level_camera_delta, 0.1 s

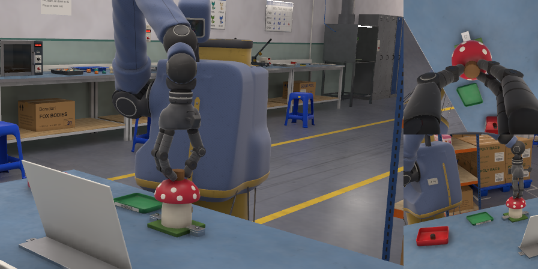R -47 355 1474, 0 100 0, -87 0 -49, 25, tips 0 -24 177, 15 24 179, -15 23 179. Camera 1309, 1 17 99, 100 -3 0

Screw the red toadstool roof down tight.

R500500501500500500483t500520491i500484493m500485494
